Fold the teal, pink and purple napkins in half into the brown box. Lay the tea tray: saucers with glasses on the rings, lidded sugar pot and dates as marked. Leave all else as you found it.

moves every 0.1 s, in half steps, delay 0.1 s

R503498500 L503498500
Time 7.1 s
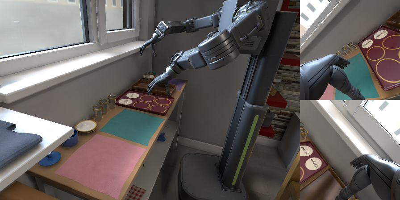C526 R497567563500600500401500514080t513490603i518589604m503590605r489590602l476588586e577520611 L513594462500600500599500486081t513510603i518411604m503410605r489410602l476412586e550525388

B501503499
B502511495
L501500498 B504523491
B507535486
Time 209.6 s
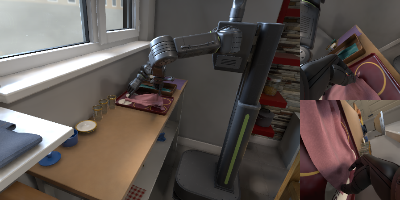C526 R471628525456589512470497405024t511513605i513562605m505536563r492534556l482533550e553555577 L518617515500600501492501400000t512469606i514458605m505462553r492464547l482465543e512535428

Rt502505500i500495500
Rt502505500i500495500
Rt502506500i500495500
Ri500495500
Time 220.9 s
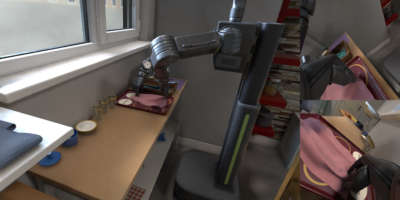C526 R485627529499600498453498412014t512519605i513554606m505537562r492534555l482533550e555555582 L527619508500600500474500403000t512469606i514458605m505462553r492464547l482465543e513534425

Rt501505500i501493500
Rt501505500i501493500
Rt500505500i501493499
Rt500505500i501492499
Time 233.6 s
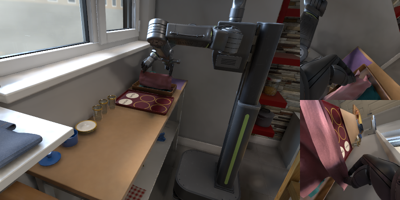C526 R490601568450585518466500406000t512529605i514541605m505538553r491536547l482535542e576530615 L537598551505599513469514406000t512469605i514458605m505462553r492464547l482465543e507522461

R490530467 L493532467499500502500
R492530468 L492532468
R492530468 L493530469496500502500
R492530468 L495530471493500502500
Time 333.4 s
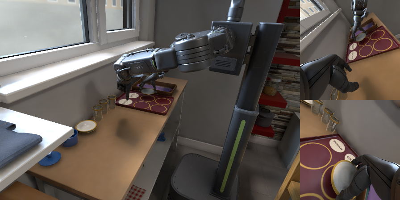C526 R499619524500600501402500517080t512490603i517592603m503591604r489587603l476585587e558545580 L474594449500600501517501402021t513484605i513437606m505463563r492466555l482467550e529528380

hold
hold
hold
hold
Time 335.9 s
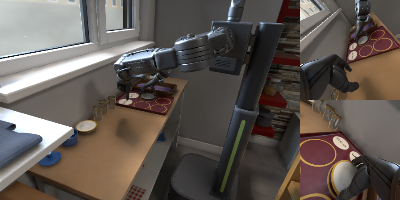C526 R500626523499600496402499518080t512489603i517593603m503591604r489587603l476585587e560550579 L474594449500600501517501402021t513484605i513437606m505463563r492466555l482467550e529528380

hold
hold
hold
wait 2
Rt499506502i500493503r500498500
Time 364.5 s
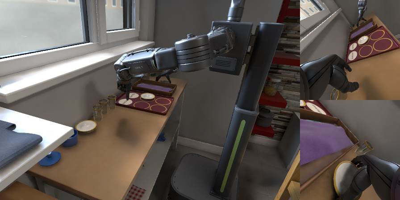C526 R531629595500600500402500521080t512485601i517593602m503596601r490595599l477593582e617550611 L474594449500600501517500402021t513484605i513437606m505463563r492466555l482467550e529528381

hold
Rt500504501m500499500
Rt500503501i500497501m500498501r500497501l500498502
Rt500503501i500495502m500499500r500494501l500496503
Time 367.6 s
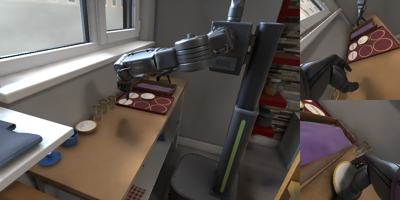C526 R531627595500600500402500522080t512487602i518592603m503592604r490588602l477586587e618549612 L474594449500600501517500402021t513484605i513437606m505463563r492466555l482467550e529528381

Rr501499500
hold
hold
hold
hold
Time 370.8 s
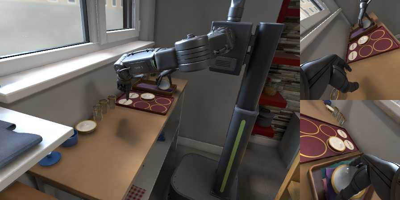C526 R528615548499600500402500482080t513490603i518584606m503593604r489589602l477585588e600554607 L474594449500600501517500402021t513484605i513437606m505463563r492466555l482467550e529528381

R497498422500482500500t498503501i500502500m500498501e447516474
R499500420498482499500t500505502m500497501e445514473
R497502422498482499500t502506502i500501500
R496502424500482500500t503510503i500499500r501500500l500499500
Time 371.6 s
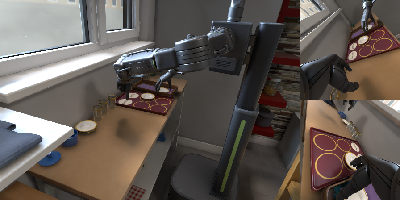C526 R526616527500600501406500466080t513492604i518587605m503588606r490589602l476587586e585559598 L474594449500600501517501402021t513484605i513437606m505463563r492466555l482467550e529528380

R502500481
hold
hold
hold
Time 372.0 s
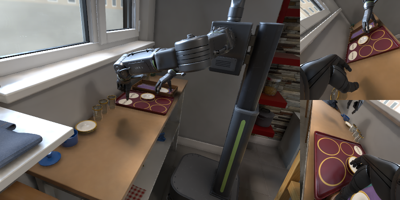C526 R526616523500600501407500463080t513491604i518588605m503588605r490589602l477586587e584560597 L474594449500600501517501402021t513484605i513437606m505463563r492466555l482467550e529528381

R502498507500504500500t500499500i500501500m500501500r499501500l500502499
R500498513500508500500t500497499i500503499m500503499r499503499l500504498
R500498526500516500500i500504499m500504499
R499498537500524500500i500502499m500502499r500501499l500502499
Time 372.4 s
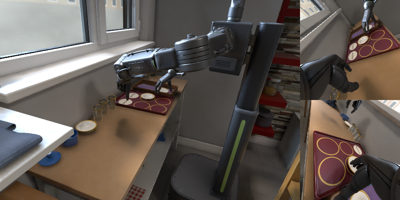C526 R526616525500600501406500466080t513488603i518590604m503591604r489591602l477588585e585560598 L474594449500600501517501402021t513484605i513437606m505463563r492466555l482467550e529528381

R499496550500532500500t500494497i500505497m500505498r500505497l500503498
R499496560499538502500t500498498i500503498m500501499r500502499
R498494564499542502500t500493496i500509495m500506496r500507496l500506495
R498498567499542502500t500500499i500504498m501500500r501500500l500502499
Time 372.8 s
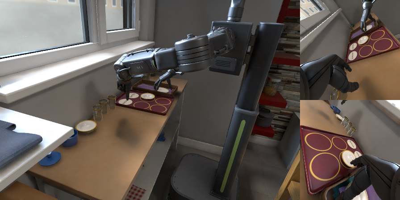C526 R525616534500600500401500487080t513483600i518592603m503596602r489597599l477592583e589561600 L474594449500600501517501402021t513484605i513437606m505463563r492466555l482467550e529528381

R498500562500542500500t500495498i500508495m500505497r500505497l500505496
R499506557500538500500t500496497i500510494m500505497r500504497
R499512550502534501500t499494496i500511493m500506496r500505496l500505496e516504505
R500516546502530501500t500499499i500504497m500501499r500501499l500501499
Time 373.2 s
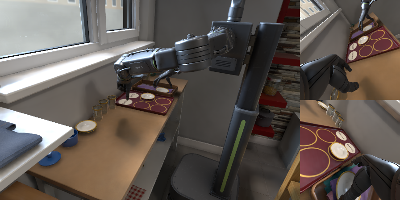C526 R525617543500600500400500507080t513478597i517599600m503601598r489601595l477597579e594562601 L474594449500600501517501402021t513484605i513437606m505463563r492466555l482467550e529528381

R501520538502526501500t500498499i500506496m500502499r500502499l499502498
R503518532500522500500
R503516525500518500500
R504510518500512500500t500499499l500502498
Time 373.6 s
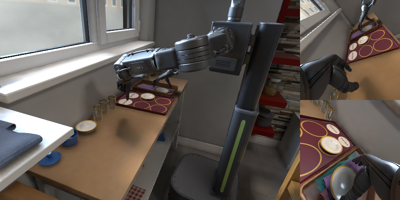C526 R525619547500600500402500518080t513477597i517601599m503602598r489602595l476597579e595563601 L474594449500600501517501402021t513484605i513437606m505463563r492466555l482467550e529528381

R503506510500508500500
hold
hold
R502500501
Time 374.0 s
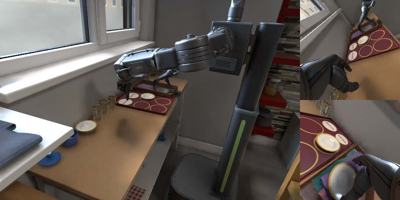C526 R525620548500600500402500521080t513477596i517601598m503602598r489602595l477598578e596563601 L474594449500600501517501402021t513484605i513437606m505463563r492466555l482467550e529528381

hold
hold
hold
hold
R503498502
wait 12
Ri501502498
Ri501502498
Ri500502498
Ri500503497
Ri500503497
Ri500503497
Ri500503497
Ri500503497
Ri500503497
Ri500503497
Ri501503497
Ri501503497
Ri500503497
Ri500503497
Ri500503497
Ri500503497
R502502501i500503497
R502506501499500502500i500501498m500498501r500498501l500499501
R503512500498500503500i500502497m500499500r500499500l500501499
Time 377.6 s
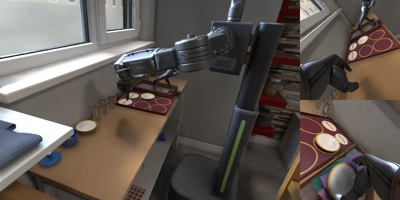C526 R525620549500600500402500521080t513477596i517601598m503602598r489602595l476598578e596563601 L474594449500600501517501402021t513484605i513437606m505463563r492466555l482467550e529528381

R504518501495500504500t500501500i501501498m500498501r500498501l500499501
R503522502494500505500t500501501i501503498m500501500r500501500l500501499
R503522502494500505500m500501500r500501500
R504522501494500505500i500503497
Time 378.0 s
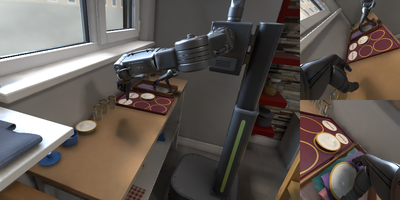C526 R525624549498600497402499521080t513478597i518600599m503601599r489602595l477597578e598565601 L474594449500600501517501402021t513484605i513437606m505463563r492466555l482467550e529528381

R504518501494500505500
hold
R502508501
Rm500499500
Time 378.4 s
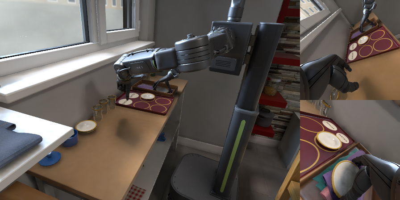C526 R525626548496600494402497521080t513478597i518600599m503602598r489602595l477597578e600566601 L474594449500600501517501402021t513484605i513437606m505463563r492466555l482467550e529528381

hold
R503498500
hold
Ri500499499r500499501l500499501
Rt500503502i500494503r500495503l500497503
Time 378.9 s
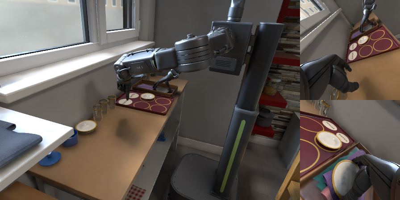C526 R525626548496600494402497521080t513478597i518599599m503601598r489602596l477597579e600566601 L474594449500600501517501402021t513484605i513437606m505463563r492466555l482467550e529528381

Rt501503502i500497501m500499501r500498501l500499501
Rt500505502i500497500m500495503r500495503l500496503
Rt500504502
Rm500495503
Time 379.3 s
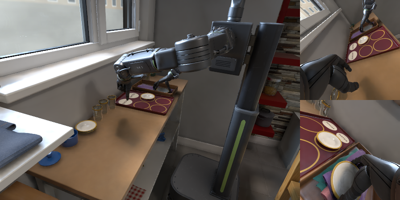C526 R525626548496600494402497521080t513482599i517592603m503596601r490596599l477592582e600566601 L474594449500600501517501402021t513484605i513437606m505463563r492466555l482467550e529528381

Rt500501500i500495502m500501500r500495503l500496503
Rt500506502i500492503m500499500r500492503l500494504
R502500501r500492502l500494504
Rt500507503i500494502m500498501
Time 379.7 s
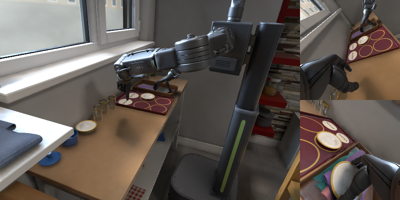C526 R525626548496600494402497521080t513484600i517589604m503595601r490589602l477587586e600566601 L474594449500600501517501402021t513484605i513437606m505463563r492466555l482467550e529528381

Rt500507502i500493502m500498501
Rt499509502i500492502m500497501r500498500l500499501
Rt499510503i500490503
Rt500510503m500498501
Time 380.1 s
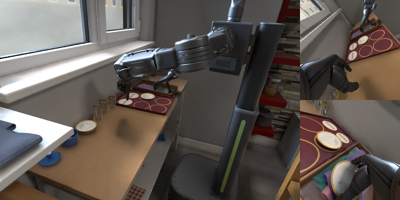C526 R525626548496600494402497521080t513486601i518590604m503592603r490586602l477584588e600566601 L474594449500600501517501402021t513484605i513437606m505463563r492466555l482467550e529528381

Rt500511503i499488504m500498501
Rt500513503i499487503
hold
Rt500513502m500499500r500499500l500499500
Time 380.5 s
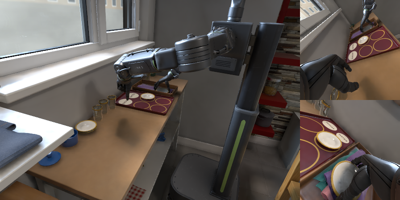C526 R525626548496600494402497521080t513488602i518590604m503591603r490585602l477584588e600566601 L474594449500600501517501402021t513484605i513437606m505463563r492466555l482467550e529528381

hold
hold
R502496501
R503492500503500500500
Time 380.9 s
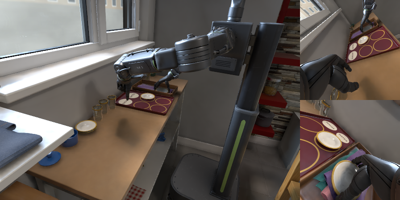C526 R525626548496600494402497521080t513489602i518591603m503590603r490585602l477581589e600566601 L474594449500600501517501402021t513484605i513437606m505463563r492466555l482467550e529528381

R503488500504500498500
R503484500505498496500
R503484500505500496500
R503482500505500496500
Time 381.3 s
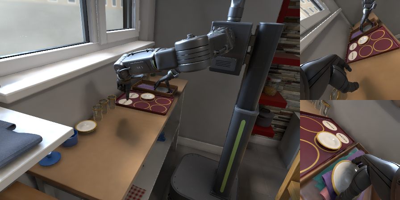C526 R525624548498600497402498521080t513489602i518591603m503590603r490585602l477581589e599565601 L474594449500600501517501402021t513484605i513437606m505463563r492466555l482467550e529528381

R503482500505500496500
R500482500505500496500
R500486500e486488502
R502490501504500498500
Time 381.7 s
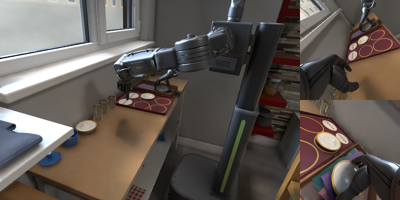C526 R525622548499600499402499521080t513489602i518591603m503590603r490585602l477581589e597564601 L474594449500600501517501402021t513484605i513437606m505463563r492466555l482467550e529528381

hold
hold
hold
R503498500
hold
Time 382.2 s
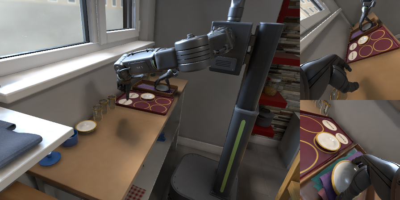C526 R525621548500600500402500521080t513489602i518591603m503590603r490585602l477582589e596563601 L474594449500600501517501402021t513484605i513437606m505463563r492466555l482467550e529528381

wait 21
R502498501500498500500
R502496501500496500500
R503494502500490500500
R504490501499486502500
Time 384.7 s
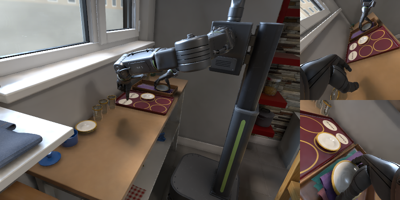C526 R525621549500600500402500519080t513489602i518591603m503590603r490585602l477582589e596563602 L474594449500600501517501402021t513484605i513437606m505463563r492466555l482467550e529528381

R504488501499482502500
R504486501499478502500
R504484501500476500500
R503484502500476500500
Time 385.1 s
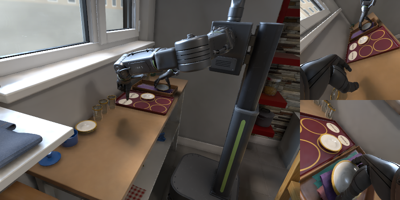C526 R525620549499600500401499510080t513489602i518591603m503590603r490585602l477582589e598560603 L474594449500600501517501402021t513484605i513437606m505463563r492466555l482467550e529528381

R503484500498476499500
R503486500500476500500
R504490498500476500500
R505492496500476500500
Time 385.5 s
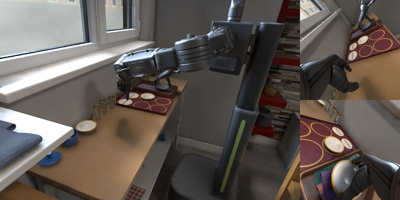C526 R525617548500600500400500496080t513489602i518591603m503590603r490585602l477582589e598557605 L474594449500600501517501402021t513484605i513437606m505463563r492466555l482467550e529528381

R505494496499476502500
R505494494499476502500
R505496494500476500500
R505496494500476500500
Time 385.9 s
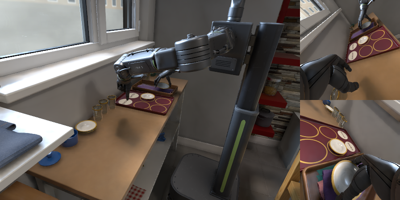C526 R526617548499600500401499484080t513489602i518591603m503590603r490585602l477582589e599555606 L474594449500600501517501402021t513484605i513437606m505463563r492466555l482467550e529528381

R504496495500474500500
R505496494500474500500
R506496495500476500500
R504496495500480500500
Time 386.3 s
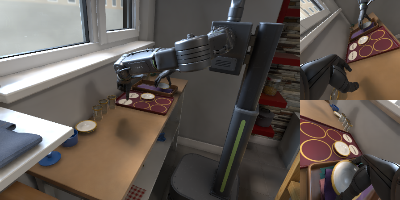C526 R526616547500600500404500471080t513489602i518591603m503590603r490585602l477582589e598553607 L474594449500600501517501402021t513484605i513437606m505463563r492466555l482467550e529528381

R505498496500484500500e492484504
hold
R503498500500494500500
R503498500
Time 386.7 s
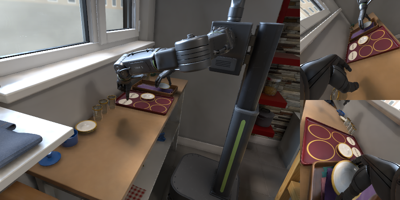C526 R526616546500600500407500463080t513489602i518591603m503590603r490585602l477582589e598551608 L474594449500600501517501402021t513484605i513437606m505463563r492466555l482467550e529528380

hold
hold
R501498496
R501498488
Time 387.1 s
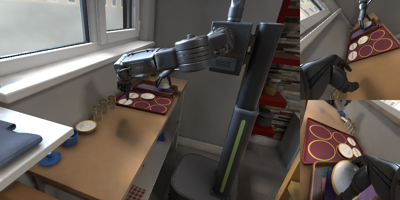C526 R526616546500600500407500463080t513489602i518591603m503590603r490585602l477582589e598551608 L474594449500600501517501402021t513484605i513437606m505463563r492466555l482467550e529528380

R502498478
R500498467500498500500
R500498457
R501500447
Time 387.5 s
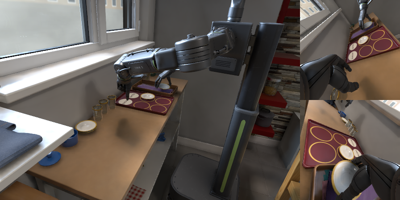C526 R526616542500600500407500462080t513489602i518591603m503590603r490585602l477582589e595552606 L474594449500600501517501402021t513484605i513437606m505463563r492466555l482467550e529528380

R501500443499496502500
R501498440
R498498440
R498498440500498500500
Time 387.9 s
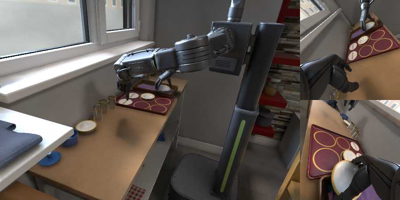C526 R526616533500600500408500461080t513489602i518591603m503590603r490585602l477582589e590556603 L474594449500600501517501402021t513484605i513437606m505463563r492466555l482467550e529528380

R500498442498498499500
R500500442500496500500e461514469
R500500444
R499504449
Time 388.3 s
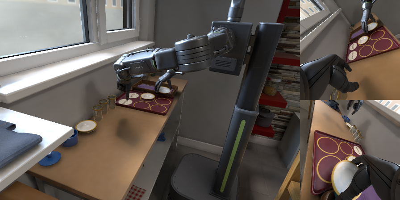C526 R525616524500600500409500459080t513489602i518591603m503590603r490585602l477582589e584559598 L474594449500600501517501402021t513484605i513437606m505463563r492466555l482467550e529528381

R498506453500498500500
R499508456
R498510463500498500500
R501514470499498502500
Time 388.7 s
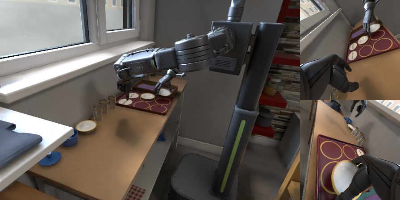C526 R525618517500600500409500459080t513489602i518591603m503590603r490585602l477582589e580562593 L474594449500600501517501402021t513484605i513437606m505463563r492466555l482467550e529528381

R502518478
R503524487
R502524491
R502522494
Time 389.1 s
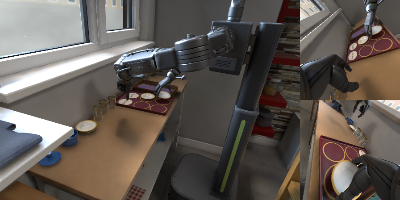C526 R524621514500600500409500458080t513489602i518591603m503590603r490585602l477582589e580565591 L474594449500600501517501402021t513484605i513437606m505463563r492466555l482467550e529528381

R502516497
R503512500
hold
hold
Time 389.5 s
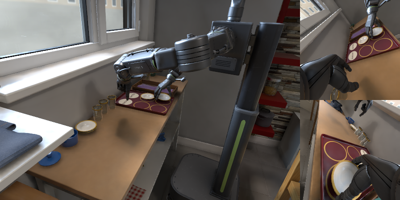C526 R524623514500600500409500458080t513489602i518591603m503590603r490585602l477582589e580566590 L474594449500600501517501402021t513484605i513437606m505463563r492466555l482467550e529528381

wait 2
R503502500501498498500
R502506501502498497500
R500510500504496495500
R500514500
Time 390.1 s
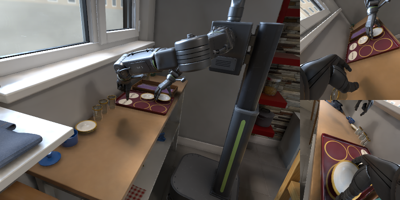C526 R524624514501600501410501457080t513489602i518591603m503590603r490585602l477582589e579566590 L474594449500600501517501402021t513484605i513437606m505463563r492466555l482467550e529528381

R502514501502498494500
R503512500
R503510500
R503508500
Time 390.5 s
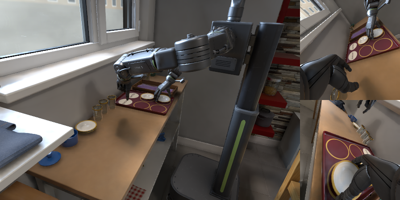C526 R524626514504600501410504456080t513489602i518591603m503590603r490585602l477582589e578566589 L474594449500600501517501402021t513484605i513437606m505463563r492466555l482467550e529528381

R502508501
R502508501r500497501
R502508501
R503498500
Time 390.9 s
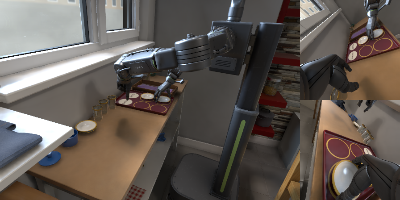C526 R524627514504600501410504456080t513489602i518591603m503590603r490584602l477582589e579567589 L474594449500600501517501402021t513484605i513437606m505463563r492466555l482467550e529528381

Rt500511503r500499500
hold
hold
hold
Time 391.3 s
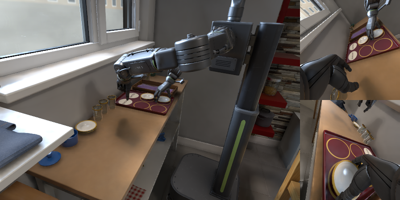C526 R524627513504600501410504456080t512488602i518591603m503590603r489584602l477582589e578566589 L474594449500600501517501402021t513484605i513437606m505463563r492466555l482467550e529528381

hold
R502498501
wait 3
Rt501508502i499490503
Rt500503501i500497501r500499500l500501500
Rt500499500i500501500m500501500r500501500
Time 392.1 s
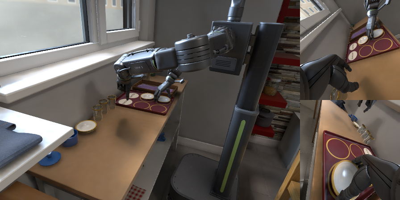C526 R524627513504600502410504456080t513488602i518591603m503590603r489584602l477582589e578566589 L474594449500600501517501402021t513484605i513437606m505463563r492466555l482467550e529528381

Ri500501499m500502499r500502500
R503500500t500499500i500501499m500503499r500503500l500502499
Rt500499500i500503498m500503498r500503500l500502499
Rt500497499i500506496m500505497r500507499l500505497
